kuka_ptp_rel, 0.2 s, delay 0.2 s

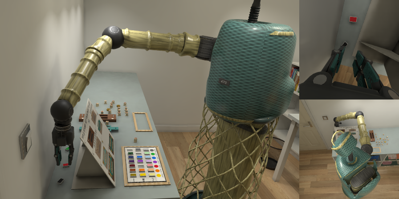R joints 97 34 50 73 -71 -58 -24, 887 -300 133, 0 1 -100, -82 57 1, 34. Torso joints 832. Base. Camera 1267 559 799, -66 -65 -37, -73 68 9

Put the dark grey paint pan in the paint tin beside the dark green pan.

PTP_REL {A1 -0.71, A2 -0.52, A3 -0.30, A4 -0.57, A5 -0.57, A6 0.50, A7 2.81}
SET_torso({t1 -1.2})
